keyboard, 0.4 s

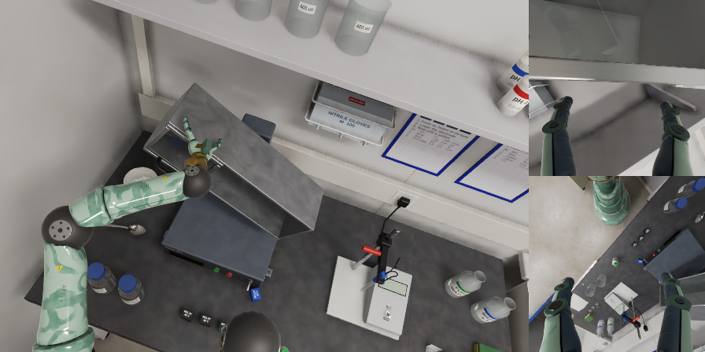R 58 604 62, 0 100 0, -46 0 89, 83, tips 0 -50 96, 0 49 97. L -36 652 551, 1 22 98, -85 -51 12, 83, tips 0 50 96, 0 -49 97. Camera 1208, 14 82 55, 99 -17 0

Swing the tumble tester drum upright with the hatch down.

L> a4 f3 w1 k1 l2
